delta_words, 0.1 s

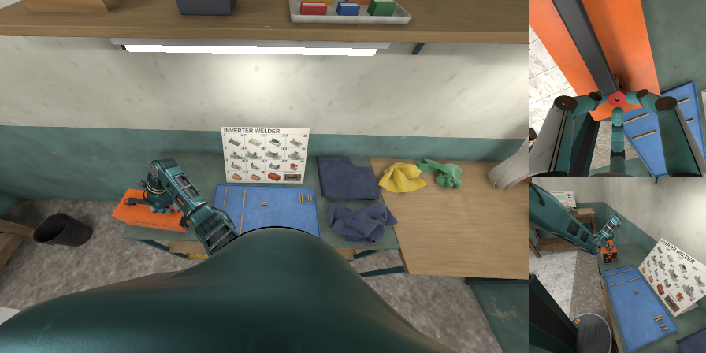R -382 696 289, 0 100 -1, 86 0 51, 24, tips 0 -25 152, 19 11 151, -12 7 148. Base. Camera 844, 0 84 54, 100 0 0

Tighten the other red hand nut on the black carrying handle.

R right 1 away 6 ccw 26 open 2t500499499i500500499m498501500 B500500500
